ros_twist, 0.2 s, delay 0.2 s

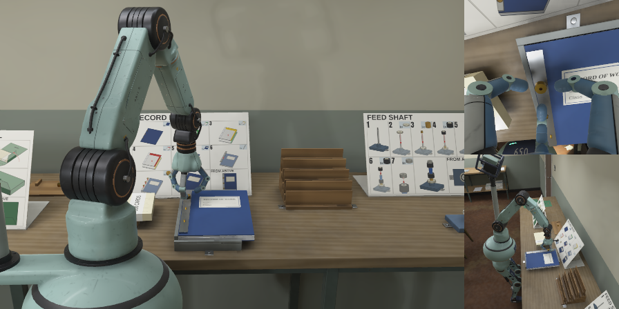R 425 -160 64, 1 0 -100, -64 -77 -1, 46, tips 0 -32 133, 27 15 132, -26 16 132. Base. Camera -915 -233 683, 94 -5 -34, -5 -100 1

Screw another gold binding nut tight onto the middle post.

twist: {linear: {x: 0.000, y: 0.001, z: 0.007}, angular: {x: -0.02, y: 0.00, z: 2.07}}
gripper: {position: 0.046}
thumb: {thumb_x: 0.000, thumb_y: 0.000, thumb_z: 0.000}
index: {index_x: 0.000, index_y: 0.000, index_z: 0.000}
middle: {middle_x: 0.000, middle_y: 0.000, middle_z: 0.000}
cmd_vel: {linear: {x: 0.000, y: 0.000}, angular: {z: 0.00}}
